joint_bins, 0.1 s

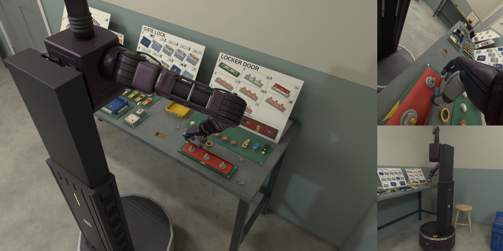R joints 55 67 -110 99 121 -27 -95, 298 -231 847, 0 0 -100, -2 100 0, 22, tips 13 15 90, 13 64 92, 5 37 64, -8 33 56, -18 32 50. Torso joints 807. Base. Camera -445 -742 1803, 59 43 -68, 59 -81 0

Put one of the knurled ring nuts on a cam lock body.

129 121 136 109 135 107 113 71 128 128 128 128 128 128 128 128 128 128 128 128 128 128 128 128 128 128 128
